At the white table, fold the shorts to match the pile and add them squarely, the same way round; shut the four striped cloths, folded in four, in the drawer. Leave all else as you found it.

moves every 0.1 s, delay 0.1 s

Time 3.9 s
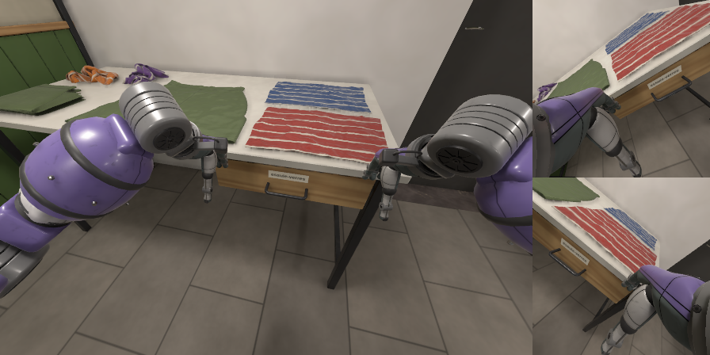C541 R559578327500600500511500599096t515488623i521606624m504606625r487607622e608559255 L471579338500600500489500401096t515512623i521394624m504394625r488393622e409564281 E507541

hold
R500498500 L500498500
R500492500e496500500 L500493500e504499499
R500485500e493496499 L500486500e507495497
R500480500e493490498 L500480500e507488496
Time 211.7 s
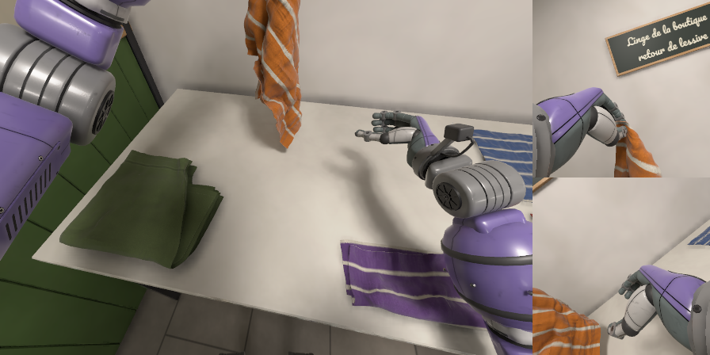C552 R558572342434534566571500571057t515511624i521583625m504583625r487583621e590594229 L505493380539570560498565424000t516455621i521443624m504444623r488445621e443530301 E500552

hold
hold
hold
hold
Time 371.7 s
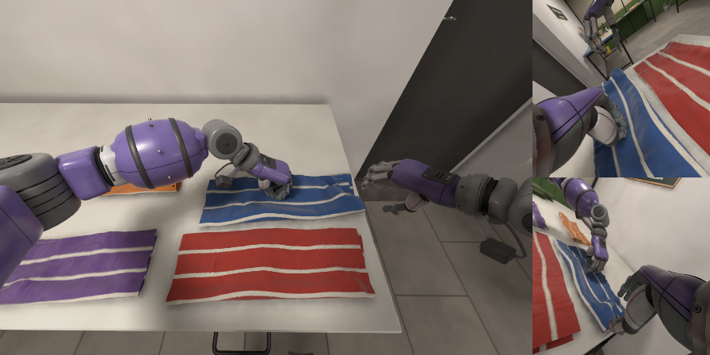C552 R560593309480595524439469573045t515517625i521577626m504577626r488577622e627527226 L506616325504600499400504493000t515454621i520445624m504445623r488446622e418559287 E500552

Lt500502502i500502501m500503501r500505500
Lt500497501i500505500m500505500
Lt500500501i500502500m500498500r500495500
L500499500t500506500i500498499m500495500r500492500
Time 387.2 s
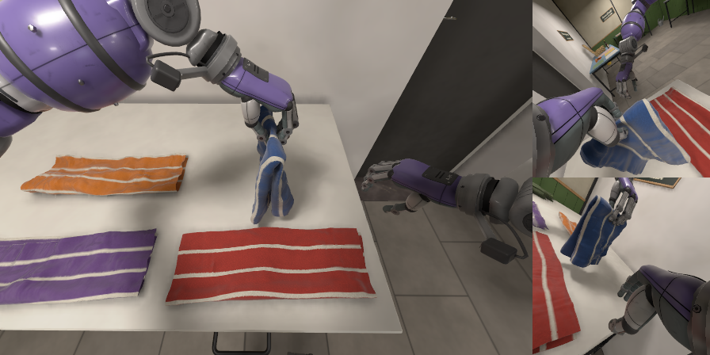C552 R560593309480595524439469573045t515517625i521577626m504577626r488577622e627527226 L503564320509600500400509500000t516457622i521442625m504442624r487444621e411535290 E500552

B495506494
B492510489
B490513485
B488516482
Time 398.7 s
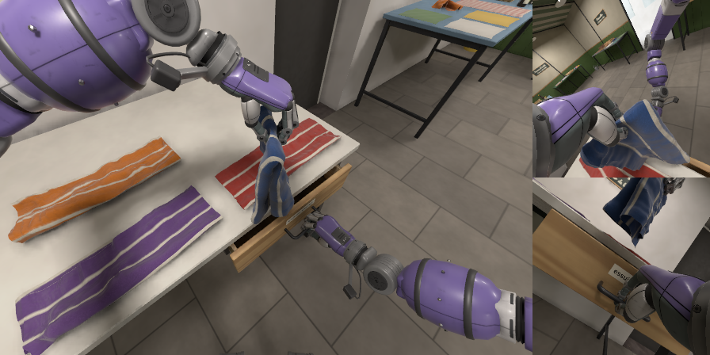C552 R533648313460578547449438560000t516545622i522555624m503554624r487557622e607577242 L503564320509600500400509500000t516457622i521442625m504442624r487444621e411535289 E500552

R521496475t503526486i497483492m501493497
R522497475
R522497475
R522496475
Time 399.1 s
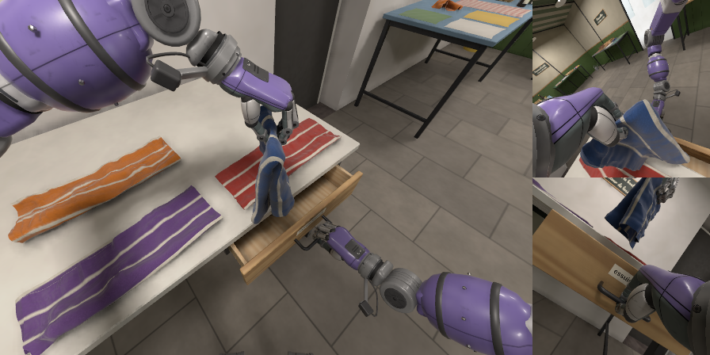C552 R539648305459578547449438560000t515545622i517555624m504554624r487557622e612573238 L503564320509600500400509500000t516457622i521442625m504442624r487444621e411535289 E500552

R522496476
R522497475
R523497475
R522496476
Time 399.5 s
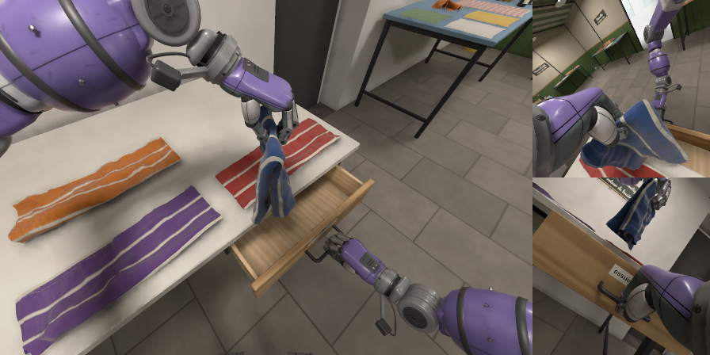C552 R546648297459578547449438560000t515545622i517555624m504554624r487557622e615568234 L503564320509600500400509500000t516457622i521442625m504442624r487444621e411535289 E500552

R519496479
R516496484
R511496489
hold
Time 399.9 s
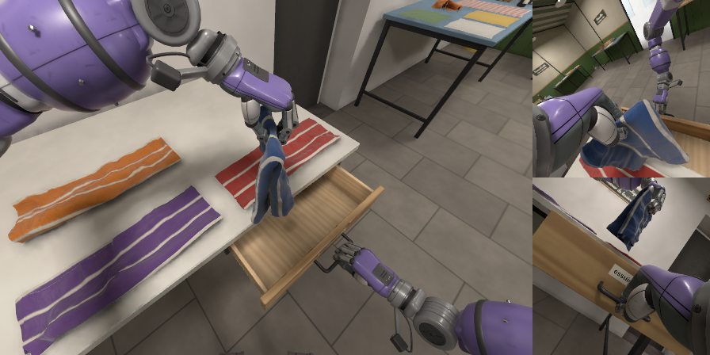C552 R551648291459578547449438560000t515545622i517555624m504554624r487557622e618565232 L503564320509600500400509500000t516457622i521442625m504442624r487444621e411535289 E500552

R507496494
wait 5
R509497492
R512497488
R517496483
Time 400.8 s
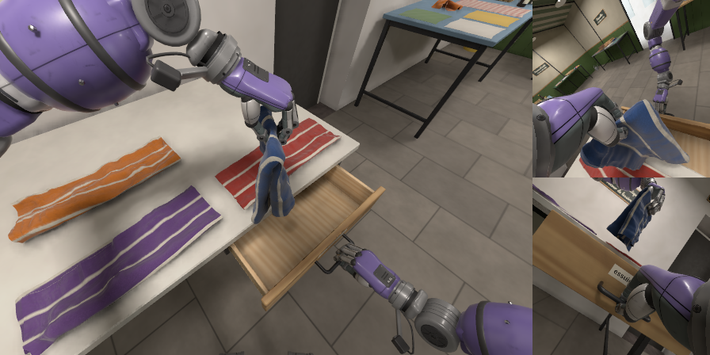C552 R551648291459578547449438560000t515545622i517555624m504554624r487557622e618564232 L503564320509600500400509500000t516457622i521442625m504442624r487444621e411535289 E500552

R519496479
R520497478
R521497478
R521496478
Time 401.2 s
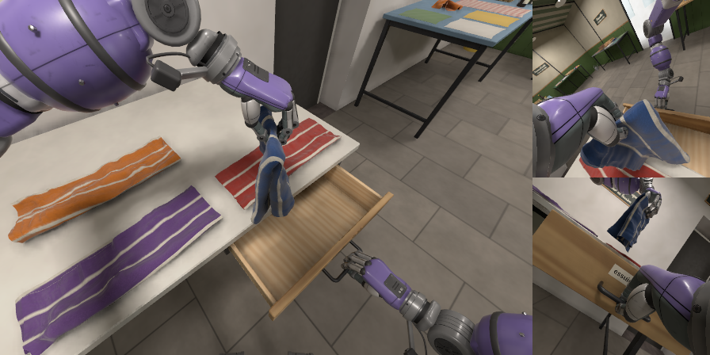C552 R556648285459578547449438560000t515545622i517555624m504554624r487557622e619562230 L503564320509600500400509500000t516457622i521442625m504442624r487444621e411535289 E500552

R521496478
R520497479
R520496479
hold
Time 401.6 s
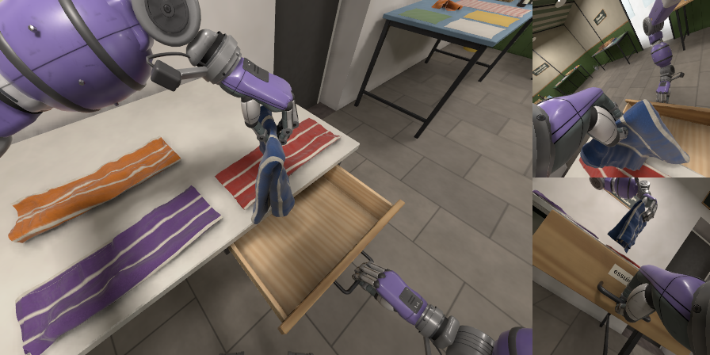C552 R562648278459578547449438560000t515545622i517555624m504554624r487557622e621559228 L503564320509600500400509500000t516457622i521442625m504442624r487444621e411535289 E500552

R509496493
R506496496
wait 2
L507499499500498500500
L515500499500496500500
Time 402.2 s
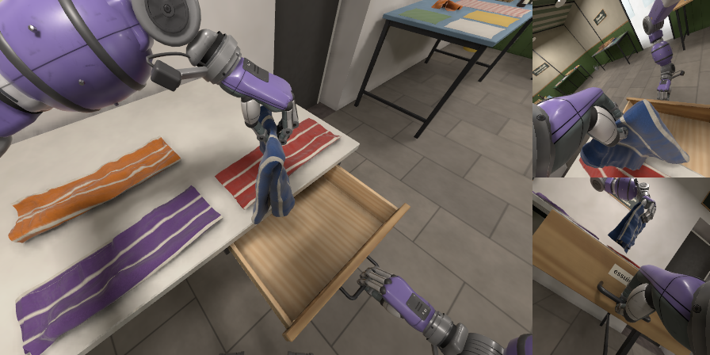C552 R564648276459578547449438560000t515545622i517555624m504553624r487556622e621558227 L503564320509600500400509500000t516457622i521442625m504442624r487444621e411535289 E500552

R506496496 L523500499500493500500
R505496497 L529500500500491500500
L532500500500491500500
L532500500500491500500
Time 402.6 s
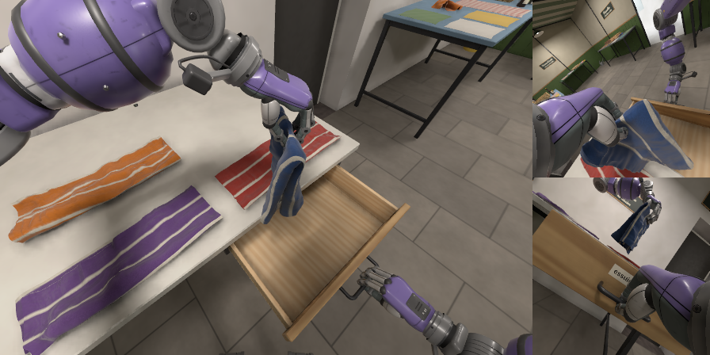C552 R564648276459578547449438560000t515545622i517555624m504553624r487556622e621558227 L512564320509600501401509490000t516457622i521442625m504442624r487444621e417535293 E500552

R505496497 L531500500501490500500
L531500500501490500500e523492509
R504496498 L531500499500491500500e525491509
L531500499500491500500
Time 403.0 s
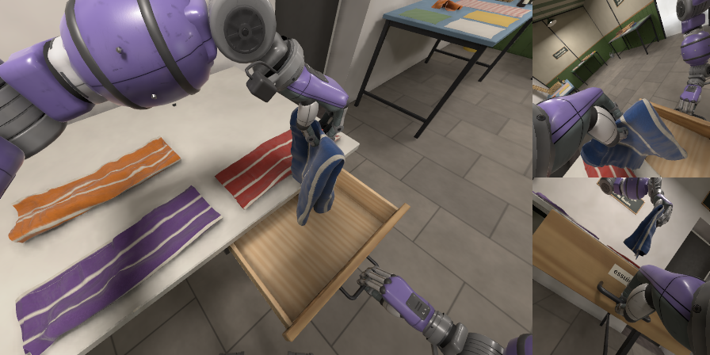C552 R564648276459578547449438560000t515545622i517554624m504553624r487556622e621558227 L526564321508600502403508476000t516457622i521442625m504442624r487444621e427532297 E500552

L531501500500490500500
R504496498 L530501502501490500500
R504496499 L529505505501490500500
L528508507500490500500
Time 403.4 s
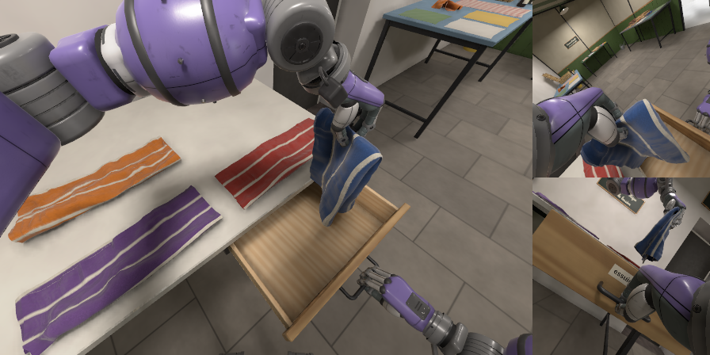C552 R563648276459578547449438560000t515545622i517554624m504553624r487556622e621558227 L539564321507600503408508462000t516457622i521442625m504442624r487444621e440530301 E500552

R503496499 L528510509500489500500
L528511510500489500500
Rt504528485 L528511510500489500500e533500500
R503496499 L527511509500489500500e531499498
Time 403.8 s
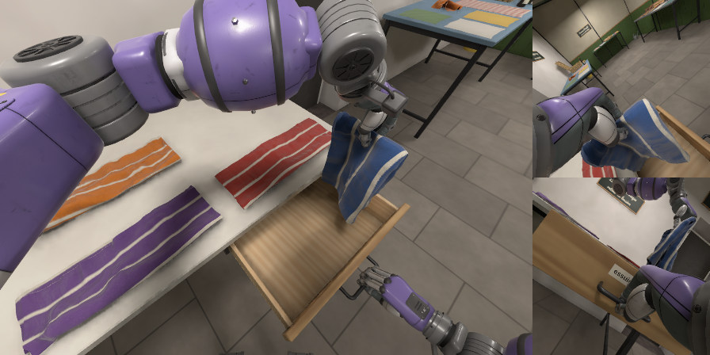C552 R563648277460578547449438560000t515544622i517554624m504552623r487555622e621558227 L551569325506600504415507448000t516457622i521442625m504442624r487444621e453531302 E500552

L524513508501490500500
L519517507501493500500
L511524504500496500500
L505528503
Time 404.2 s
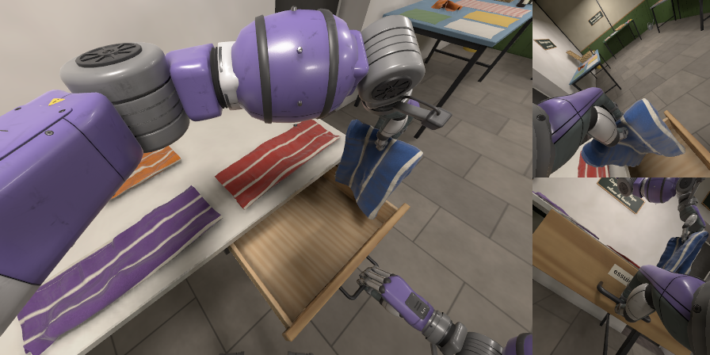C552 R563648277459578547449438560000t515544622i517554624m504552623r487555622e621558227 L562575329505600504423507436000t516457622i521442625m504442624r487444621e465532301 E500552

L502531502
L502531502
R503496499 L503531502e504515497
L503529502e505513497
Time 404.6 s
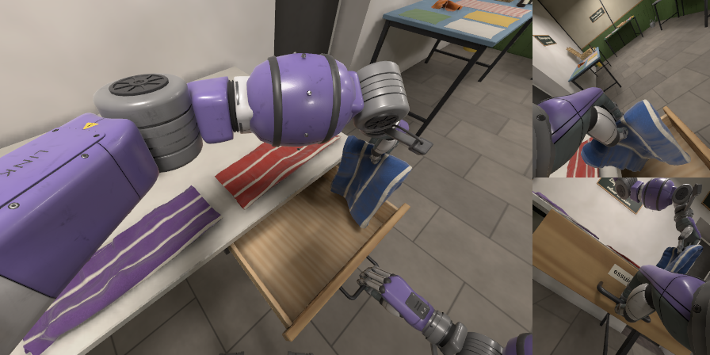C552 R563648277460578547449438560000t515544622i517554624m504552623r487555622e621558227 L563588330505600504424507435000t516457622i521442625m504442624r487444621e468540300 E500552

L502524501
L501516500
L500510500
hold
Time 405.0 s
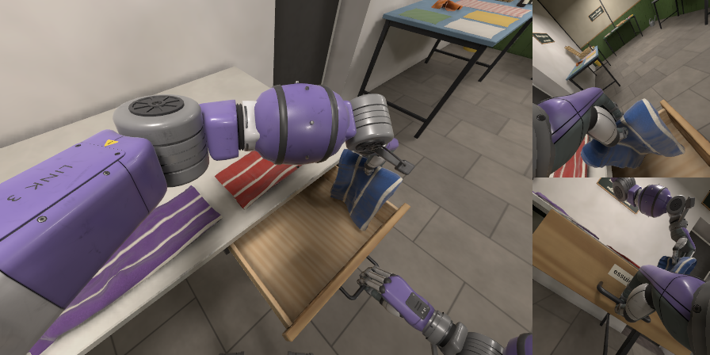C552 R563648277459578547449438560000t515544622i517553624m504552623r488555622e621558227 L564598331505600504424507435000t516457622i521442625m504442624r487444621e469545298 E500552

hold
hold
hold
hold
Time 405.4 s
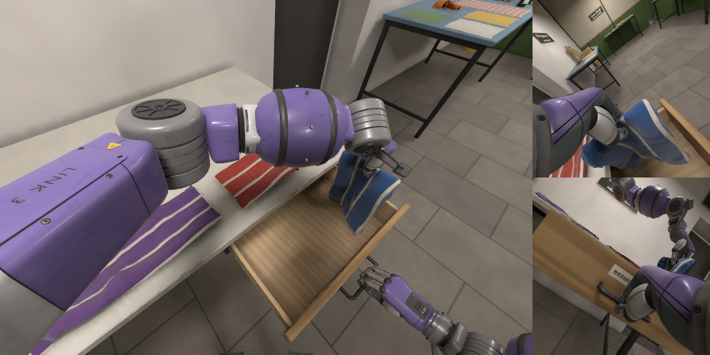C552 R563648277459578547449438560000t515544622i517553624m504552623r488555622e621558227 L564599331505600504424507435000t516457622i521442625m504442624r487444621e469545298 E500552

L500499499
hold
hold
hold
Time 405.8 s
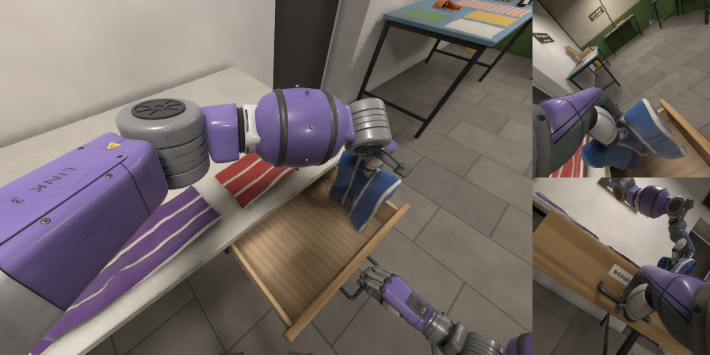C552 R563648277459578547449438560000t515544622i517553624m504552623r488555622e621558227 L564599331505600504424507435000t516457622i521442625m504442624r487444621e469545298 E500552

hold
hold
hold
hold
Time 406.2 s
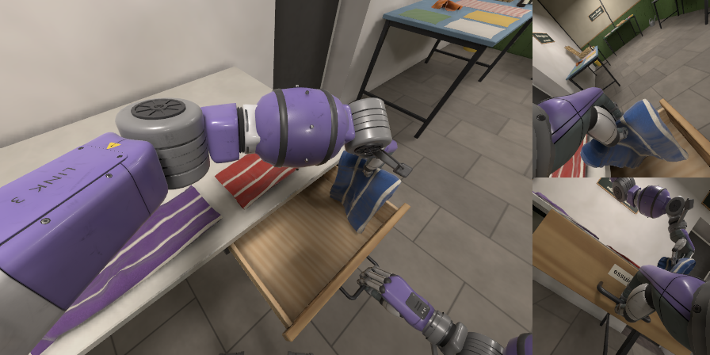C552 R563648277459578547449438560000t515544622i517553624m504552623r488555622e621558227 L564599331505600504424507435000t516457622i521442625m504442624r487444621e469545298 E500552

hold
hold
hold
hold
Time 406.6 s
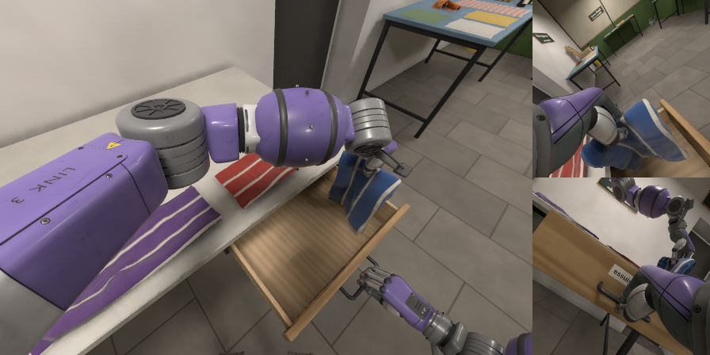C552 R563648277459578547449438560000t515544622i517553624m504552623r488555622e621558227 L564599331505600504424507435000t516457622i521442625m504442624r487444621e469545298 E500552

hold
hold
hold
hold
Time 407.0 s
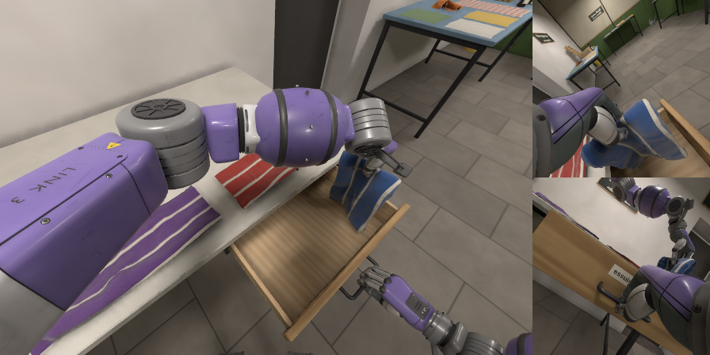C552 R563648277459578547449438560000t515544622i517553624m504552623r488555622e621558227 L564599331505600504424507435000t516457622i521442625m504442624r487444621e469545298 E500552

hold
hold
hold
hold
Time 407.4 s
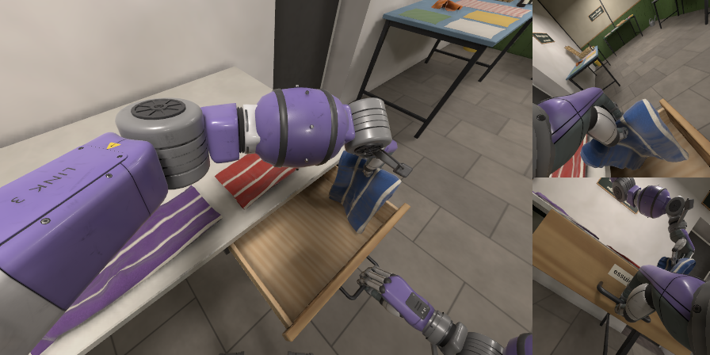C552 R563648277459578547449438560000t515544622i517553624m504552623r488555622e621558227 L564599331505600504424507435000t516457622i521442625m504442624r487444621e469545298 E500552

hold
hold
hold
hold
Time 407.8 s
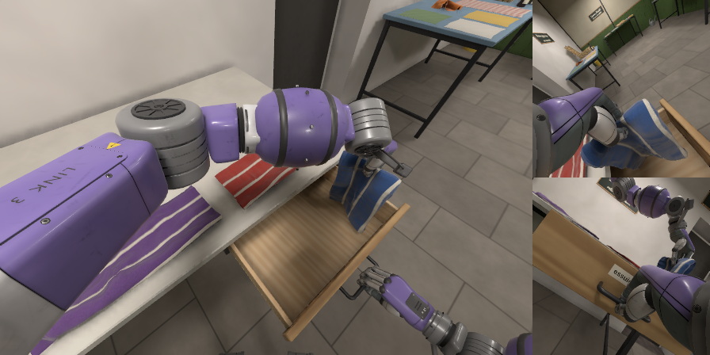C552 R563648277459578547449438560000t515544622i517553624m504552623r488555622e621558227 L564599331505600504424507435000t516457622i521442625m504442624r487444621e469545298 E500552

hold
L501504501
L503509502
L506516504
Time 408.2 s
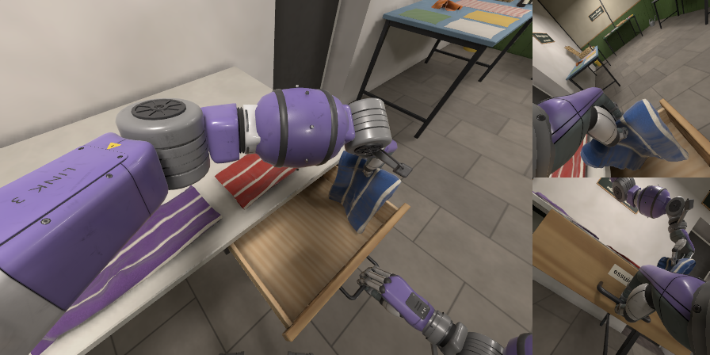C552 R563648277459578547449438560000t515544623i517553624m504552623r488555622e621558227 L564600331505600504424507435000t516457622i521442625m504442624r487444621e470546298 E500552

L506519505
L499516499501500499500e499518495
L490511492502500498500e485519498
L483506487502500497500e475519499
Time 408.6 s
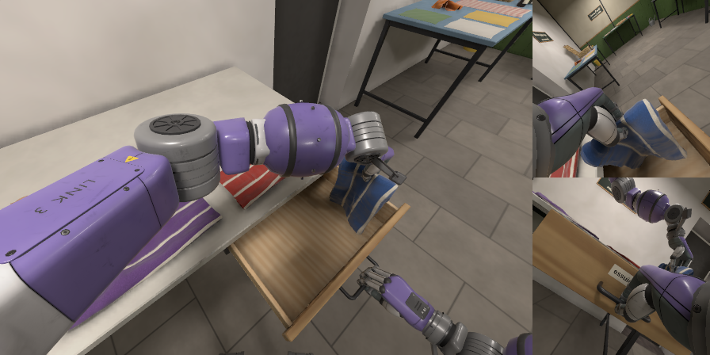C552 R563648277459578547449438560000t515544623i517553624m504552623r488555622e621558227 L566607332506600504424507436000t516457622i521442625m504442624r487444621e472551296 E500552

L481504484502500497500e472521497
L481504484502500498500
L482506484502500498500
L483509485502500498500
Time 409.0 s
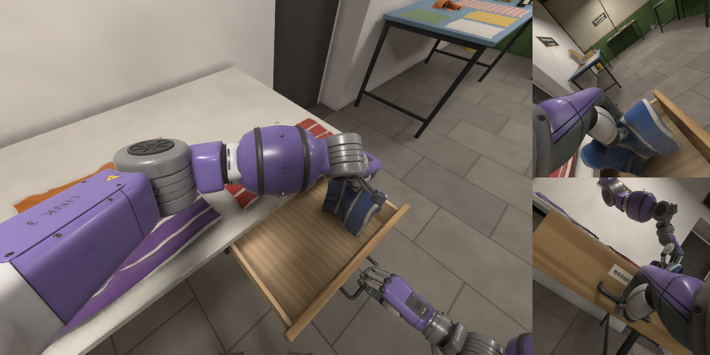C552 R563648277459578547449438560000t515544623i517553624m504552623r488555622e621558227 L559609326510599508424513436000t516457622i521442625m504442624r487444621e461559295 E500552

L483513486502500498500
L484514486502500498500
L484515486502500498500
L484515486502500498500
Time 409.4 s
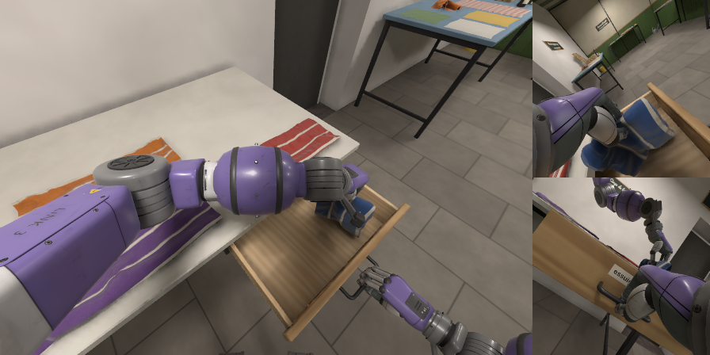C552 R563648277459578547449438560000t515544623i517553624m504552623r488555622e621558227 L551614320513599511425517436000t516457622i521442625m504442624r487444621e451565292 E500552

L485514487502500498500
L485515487501500498500
L485516487501500498500
L485516487e484510490
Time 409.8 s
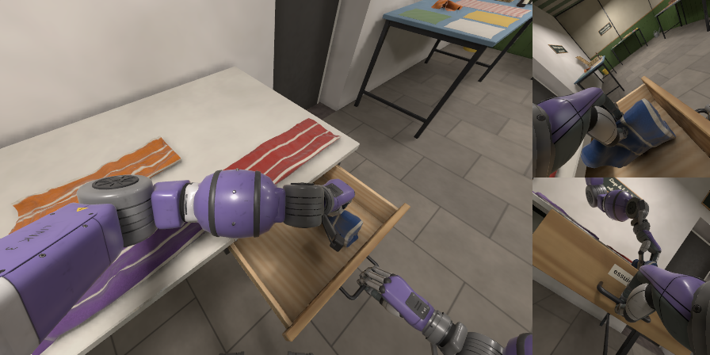C552 R563648277459578547449438560000t515544623i517553624m504552623r488555622e621558227 L545621314516598514426521437000t516457622i521442625m504442624r487444621e443572288 E500552

L485517487501500499500e485509490
L486516488501500498500
L486516488501500499500
L489513490501500499500
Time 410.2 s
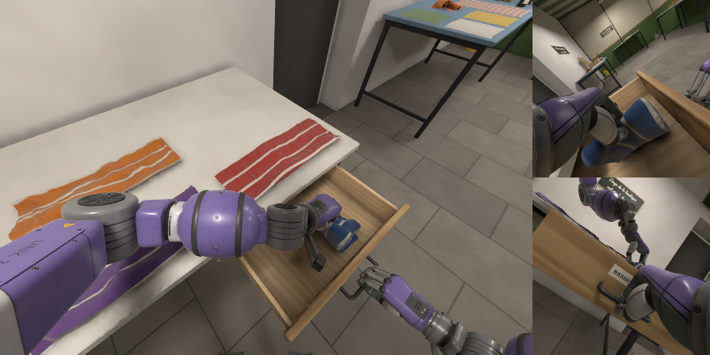C552 R563648277459578547449438560000t515544623i517553624m504552623r488555622e621558227 L538628309519597515426524437000t516457622i521442625m504442624r487444621e436577283 E500552

L492509493
L495504496
hold
L500500500
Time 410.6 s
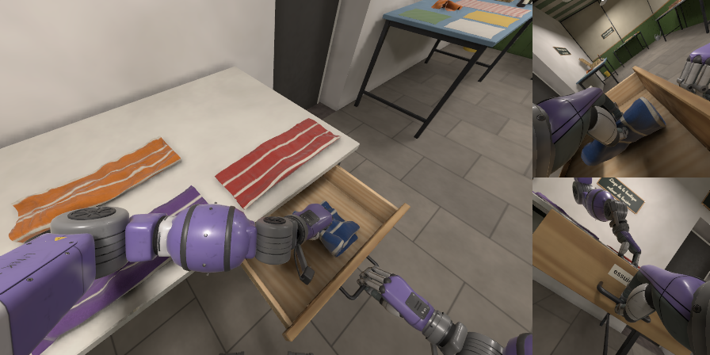C552 R563648277459578547449438560000t515544623i517553624m504552623r488555622e621558227 L535632306520597516426525437000t516457622i521442625m504442624r487444621e432580279 E500552

hold
hold
hold
L497503497501500499500
L494507495
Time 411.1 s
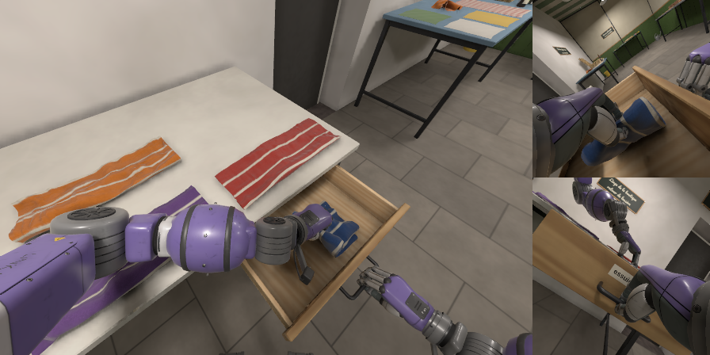C552 R563648277459578547449438560000t515544623i517553624m504552623r488555622e621558227 L535632306520597517426526437000t516457622i521442625m504442624r487444621e432580279 E500552

L491511493501500499500
L489514491501500499500
L488515489502500498500
L487516489502500498500
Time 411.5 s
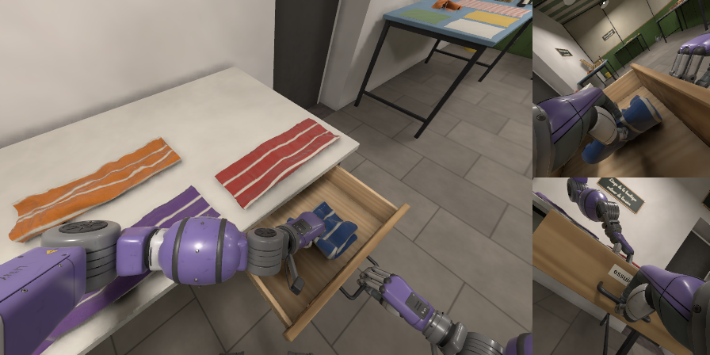C552 R563648277459578547449438560000t515544623i517553624m504552623r488555622e621558227 L531637302521596518427528438000t516457622i521442625m504442624r487444621e429582274 E500552

L488515489501500498500e489507486
L488515490501500498500e490506487
L490513491
L493508494501500499500
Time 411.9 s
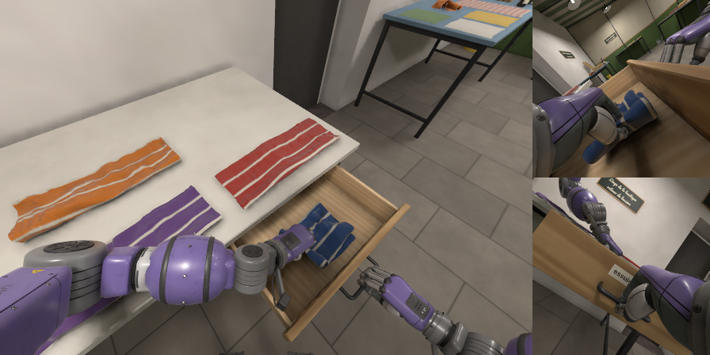C552 R563647277459578547449438560000t515544623i517553624m504552623r488555622e621558227 L526644298524595520428531439000t516457622i521442625m504442624r487444621e424586267 E500552

L497504497
hold
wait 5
L499500499t500493498i499506498
Lt500495499i499505499m500501500
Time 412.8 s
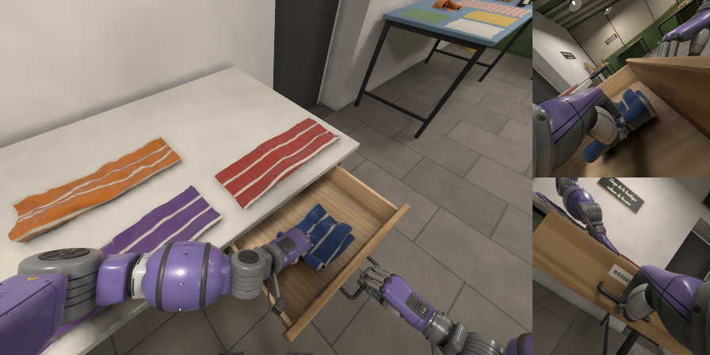C552 R563648277459578547449438560000t515544623i517553624m504552623r488555622e621558227 L525645297525595521428532439000t516457622i521442625m504442624r487444621e422587265 E500552

L498500499t500496499
Lt499501500i500502499m501500500r500498500
L499500498t499508501i500498500m500497500r500494500
L499500498t499513501i500494500m500494500r500491500
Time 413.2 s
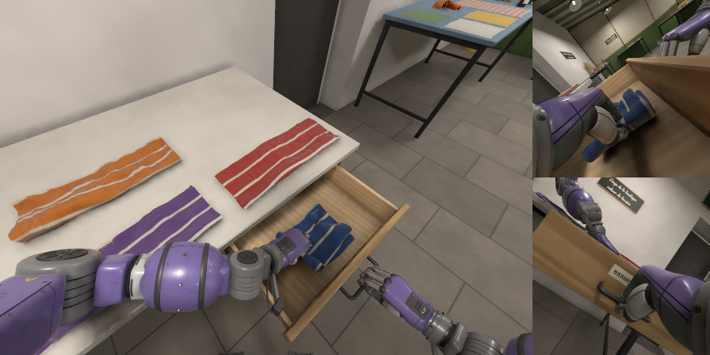C552 R563648277459578547449438560000t515544623i517553624m504552623r488555622e621558227 L524645297525595521428532439002t516459623i521442625m504441625r487443621e422587264 E500552

Lt499510502i500495501m500496501r500495500
L498499499t500509501i500493500m500494501r500494500
L498499498i500496500m500497500
L498499498t500506500i500494500m500494500r500494500
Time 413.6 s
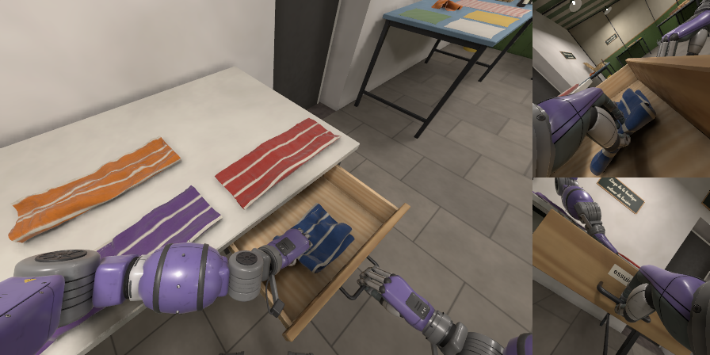C552 R563648277459578547449438560000t515544623i517553624m504552623r488555622e621558227 L523645296525595521428532439020t515471624i521436625m504436625r487436621e421587264 E500552

L498499498t500502500i500498500m500498500r500497500
L498499498500500501500t500506500i500494500m500494500r500494500
L498499498499500502500t500503500i500497500m500497500r501497500
L498499499498500502500t500506500i500494500m500494500r501494500
